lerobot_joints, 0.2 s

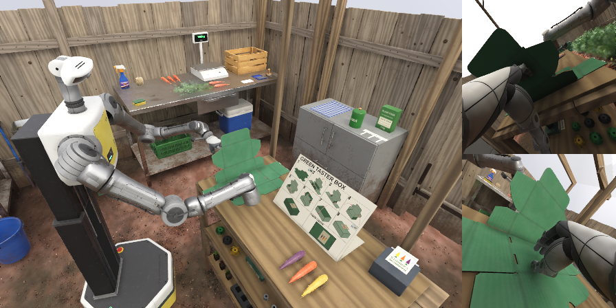R joints 43 12 -10 60 84 -70 -72, 728 -26 898, 10 52 -85, 15 83 53, 23, tips 16 34 133, 25 74 135, 6 74 135, -11 75 131. L joints 18 35 -14 103 79 -53 -40, 642 187 933, 26 -43 -87, -45 74 -50, 104, tips 6 39 114, 24 -141 112, 6 -142 112, -11 -143 108. Torso joints 811. Base. Camera 443 -1024 1822, 17 80 -57, 98 -21 0
{"right_j1.pos": 43.2, "right_j2.pos": 12.0, "right_j3.pos": -9.8, "right_j4.pos": 59.6, "right_j5.pos": 84.1, "right_j6.pos": -70.2, "right_j7.pos": -71.9, "right_grip.pos": 22, "right_thumb_x.pos": 16.0, "right_thumb_y.pos": 34.3, "right_thumb_z.pos": 133.0, "right_index_x.pos": 24.7, "right_index_y.pos": 73.7, "right_index_z.pos": 135.4, "right_middle_x.pos": 6.4, "right_middle_y.pos": 73.8, "right_middle_z.pos": 135.2, "right_ring_x.pos": -11.2, "right_ring_y.pos": 74.6, "right_ring_z.pos": 131.4, "left_j1.pos": 18.5, "left_j2.pos": 34.5, "left_j3.pos": -13.9, "left_j4.pos": 103.0, "left_j5.pos": 78.9, "left_j6.pos": -53.1, "left_j7.pos": -39.8, "left_grip.pos": 100, "left_thumb_x.pos": 5.7, "left_thumb_y.pos": 39.4, "left_thumb_z.pos": 114.5, "left_index_x.pos": 24.4, "left_index_y.pos": -141.3, "left_index_z.pos": 112.2, "left_middle_x.pos": 6.5, "left_middle_y.pos": -142.5, "left_middle_z.pos": 111.7, "left_ring_x.pos": -11.2, "left_ring_y.pos": -143.2, "left_ring_z.pos": 108.1, "t1.pos": 810.8, "forward.pos": 0.0, "left.pos": 0.0, "turn_left.pos": 0.0}

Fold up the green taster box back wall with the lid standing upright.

{"right_j1.pos": 43.4, "right_j2.pos": 11.5, "right_j3.pos": -9.6, "right_j4.pos": 56.9, "right_j5.pos": 84.6, "right_j6.pos": -69.9, "right_j7.pos": -74.2, "right_grip.pos": 58, "right_thumb_x.pos": 10.0, "right_thumb_y.pos": -1.9, "right_thumb_z.pos": 134.0, "right_index_x.pos": 24.7, "right_index_y.pos": 74.1, "right_index_z.pos": 135.4, "right_middle_x.pos": 6.4, "right_middle_y.pos": 73.1, "right_middle_z.pos": 135.4, "right_ring_x.pos": -11.3, "right_ring_y.pos": 74.5, "right_ring_z.pos": 131.4, "left_j1.pos": 24.9, "left_j2.pos": 31.9, "left_j3.pos": -21.2, "left_j4.pos": 102.2, "left_j5.pos": 67.1, "left_j6.pos": -56.0, "left_j7.pos": -28.1, "left_grip.pos": 100, "left_thumb_x.pos": 5.4, "left_thumb_y.pos": 39.5, "left_thumb_z.pos": 115.1, "left_index_x.pos": 24.5, "left_index_y.pos": -141.9, "left_index_z.pos": 111.8, "left_middle_x.pos": 6.7, "left_middle_y.pos": -143.1, "left_middle_z.pos": 112.3, "left_ring_x.pos": -11.2, "left_ring_y.pos": -142.5, "left_ring_z.pos": 108.8, "t1.pos": 809.7, "forward.pos": 0.1, "left.pos": -0.1, "turn_left.pos": 0.0}
